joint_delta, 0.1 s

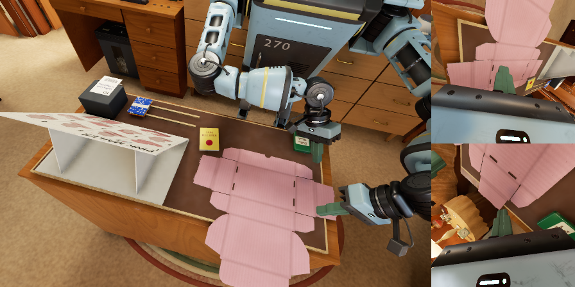R joints 100 4 -83 98 49 -75 137, 482 142 108, 37 38 -85, -59 -61 -53, 0. L joints 109 28 -81 59 109 -74 26, 653 144 119, 0 -53 -85, 0 -85 53, 0. Torso joints 385. Base. Camera 894 -115 625, -58 -9 -81, -25 97 7

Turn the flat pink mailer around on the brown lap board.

R475501478489462526514500 L476476487457510533461501 T499 B500500500
